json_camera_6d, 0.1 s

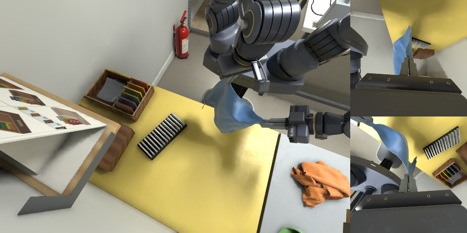R 163 -115 504, 0 22 98, -96 28 -7, 2. L 314 25 574, -72 2 69, -35 85 -39, 2. Base. Camera 801, -4 -42 -91
{"right": {"position": [0.163, -0.115, 0.504], "rotation": [0.288, 0.934, -0.210, -0.958, 0.280, -0.068], "gripper": 0.002}, "left": {"position": [0.314, 0.025, 0.574], "rotation": [0.599, 0.524, 0.606, -0.353, 0.851, -0.388], "gripper": 0.002}, "base": [0.000, 0.000, 0.000]}

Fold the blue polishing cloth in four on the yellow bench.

{"right": {"position": [0.162, -0.116, 0.511], "rotation": [0.410, 0.878, -0.248, -0.912, 0.393, -0.118], "gripper": 0.000}, "left": {"position": [0.329, 0.018, 0.561], "rotation": [0.673, 0.530, 0.516, -0.371, 0.845, -0.384], "gripper": 0.000}, "base": [0.000, 0.000, 0.000]}
